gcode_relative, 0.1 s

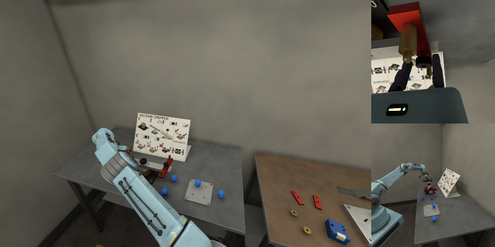R 814 31 126, 24 -28 -93, 75 66 -1, 44. Base. Camera 11 129 747, 68 -54 -50, -62 -79 0

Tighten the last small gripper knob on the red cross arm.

G91 G1 X-1.9 Y1.6 Z0.1 A0.2 B-0.1 C7.9 S44.1
